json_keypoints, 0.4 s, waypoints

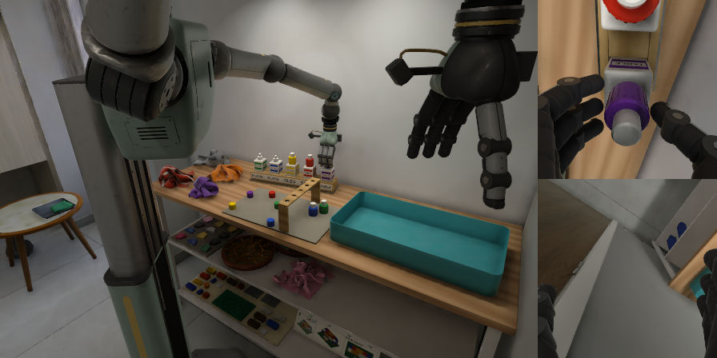R 516 -383 511, 0 0 -100, 0 100 0, 126, tips 0 -75 145, 23 74 147, 0 74 147, -23 74 147. L 536 601 138, -1 -1 -100, 48 88 -1, 42, tips 0 30 145, 23 -29 146, 0 -29 147, -23 -29 147. Base. Camera 289 -753 670, -2 91 -41, 100 0 -5
{"right": {"points": [516.2, -383.1, 631.3, 515.9, -456.2, 511.3, 515.9, -310.1, 511.3], "thumb": [0.0, -75.3, 145.1], "index": [23.0, 73.6, 146.7], "middle": [0.0, 73.6, 146.7], "ring": [-23.0, 73.6, 146.7]}, "left": {"points": [537.0, 602.4, 258.4, 550.8, 628.7, 138.1, 521.2, 574.1, 138.8], "thumb": [0.0, 30.2, 145.0], "index": [23.0, -28.9, 146.5], "middle": [0.0, -29.5, 146.7], "ring": [-23.0, -29.0, 146.5]}, "base": [0.0, 0.0, 0.000]}

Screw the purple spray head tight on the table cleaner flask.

{"right": {"points": [515.8, -383.2, 631.4, 515.7, -456.2, 511.3, 515.7, -310.1, 511.4]}, "left": {"points": [535.5, 602.3, 258.9, 522.7, 630.5, 138.8, 545.9, 572.7, 138.9], "thumb": [0.0, 30.7, 145.1], "index": [23.0, -28.7, 146.7], "middle": [0.0, -29.2, 146.7], "ring": [-23.0, -29.2, 146.5]}}
